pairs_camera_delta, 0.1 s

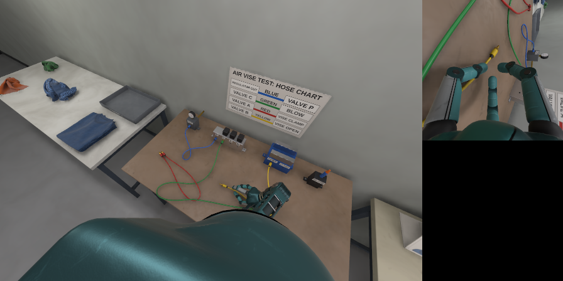R 138 268 824, -64 -9 76, 13 -99 -1, 23, tips 0 -20 152, 17 10 153, -17 10 152. Base. Camera 864, 0 -60 -80

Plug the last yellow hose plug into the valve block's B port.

position x=-1 y=+7 z=+1 rotation rx=-1.5 ry=-1.5 rz=-1.6 grip=-1 thumb thumb_x=+0 thumb_y=+1 thumb_z=+0 index index_x=-1 index_y=+0 index_z=+0 middle middle_x=+0 middle_y=+0 middle_z=+0 | base forward=+0 left=+0 turn_left=+0.0
